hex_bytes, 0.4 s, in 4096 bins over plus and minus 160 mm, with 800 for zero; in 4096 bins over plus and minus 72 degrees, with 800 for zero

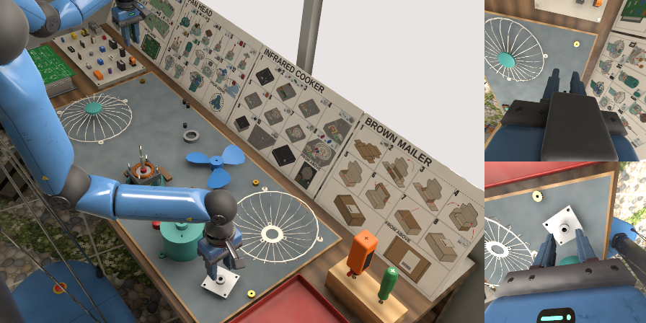R -20 1046 706, 0 100 0, -77 0 -64, 38. L -342 920 1519, -1 100 -1, 79 1 61, 24. Base. Camera 1131, 2 70 72, 100 -3 0

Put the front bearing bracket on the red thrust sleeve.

8008008008008008009788F887A8077FC80A7EDBE8800800800
